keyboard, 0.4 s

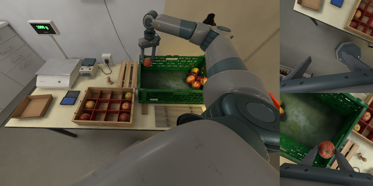R 60 442 617, 0 100 1, -94 0 -34, 68. L -540 334 -28, 0 100 0, 88 0 48, 128. Base. Head -29 55. Camera 683, 0 82 58, 100 0 0

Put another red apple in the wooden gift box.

R> a62 r7 s71 q6 x6
